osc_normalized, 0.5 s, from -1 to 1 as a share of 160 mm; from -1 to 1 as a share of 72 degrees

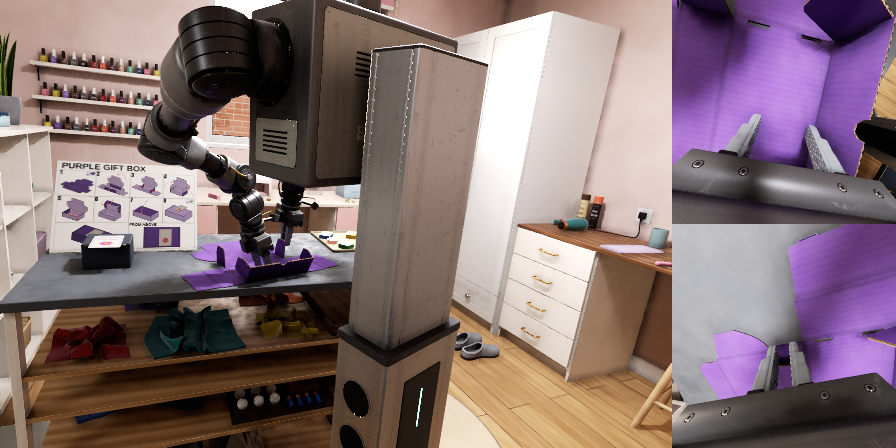R 555 -189 859, 16 -2 -99, -98 8 -16, 16. L 449 -42 817, -2 -31 -95, -100 6 0, 62. Base. Camera -509 582 1238, 71 -67 -23, -67 -74 9

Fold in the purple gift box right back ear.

[0.009, 0.255, -0.206, 0.000, 0.000, 0.000, 0.71, 0.000, 0.000, 0.000, 0.000, 0.000, 0.000, -0.13, 0.000, 0.000, 0.000]
